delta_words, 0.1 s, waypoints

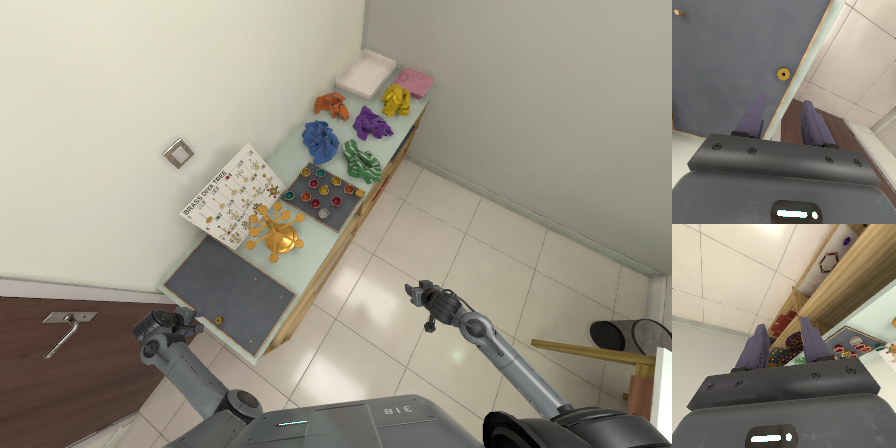R 288 843 80, -4 94 34, -99 -1 -10, 46. L -514 902 -39, 0 100 0, -32 0 -95, 49. Base. Head -6 69. Camera 1078, 0 93 36, 100 0 0

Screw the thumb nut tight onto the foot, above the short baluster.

R right 0 ccw 1 L down 16 near 1 ccw 1 B500500500 E501500
